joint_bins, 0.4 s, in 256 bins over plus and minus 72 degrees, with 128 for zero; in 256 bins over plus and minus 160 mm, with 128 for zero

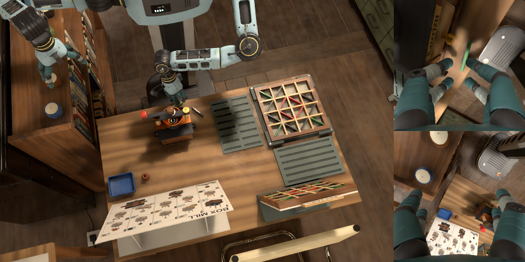R joints 97 102 -65 129 -70 115 91, 286 -396 352, 0 0 -100, -50 87 0, 112, tips 19 -66 131, 19 66 131, -19 66 131, -19 -66 131. L joints 63 4 -100 103 50 -95 126, 325 -51 49, 23 12 -97, -89 -38 -26, 19, tips 19 18 132, 19 -18 131, -19 -18 131, -19 17 131. Torso joints 750. Base. Camera 930 -83 1232, -35 6 -93, 22 97 -2

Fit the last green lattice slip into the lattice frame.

128 128 128 128 128 128 128 255 128 128 128 128 128 128 128 128 128 128 128 128 127 127 128 127 127 128 128 43 128 128 128 128 128 128 128 128 128 128 128 128 128 128 128 128
